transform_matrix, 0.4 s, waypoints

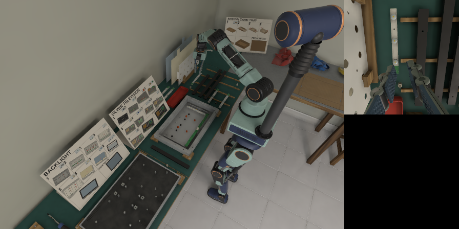R 548 -345 108, 0 1 -100, -97 -26 0, 24. Base. Camera -35 966 1226, 34 -55 -76, -84 -54 0
matrix: 0.257 -0.966 -0.001 0.548 -0.966 -0.257 0.014 -0.345 -0.014 -0.003 -1.000 0.108; gripper: 0.024
base: 0.000 0.000 0.000

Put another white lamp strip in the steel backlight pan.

matrix: 0.023 -1.000 -0.002 0.568 -1.000 -0.023 0.003 -0.387 -0.003 0.002 -1.000 0.048
